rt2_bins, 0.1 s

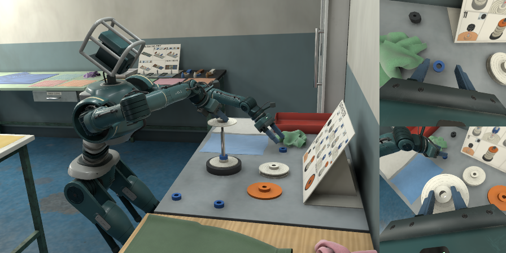R 499 9 225, 46 53 -71, 76 -65 1, 39. L 716 229 64, 69 -19 -70, -27 -96 0, 62. Base. Camera 823 -1546 712, -27 91 -31, 96 27 -6

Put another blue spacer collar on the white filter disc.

0 128 128 128 128 128 128 173 131 129 127 128 128 128 112 128 128 128
